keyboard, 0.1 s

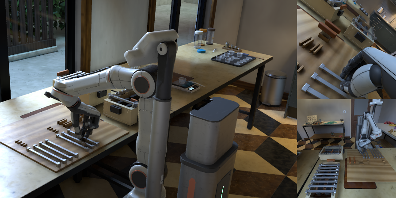R -235 834 1571, 0 100 0, 58 0 82, 5, tips 21 53 177, 34 79 178, 9 79 178, -14 57 86, -30 56 77. Base. Camera 867, 3 38 93, 100 -8 0

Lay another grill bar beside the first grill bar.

> d3 r11 w4 x5
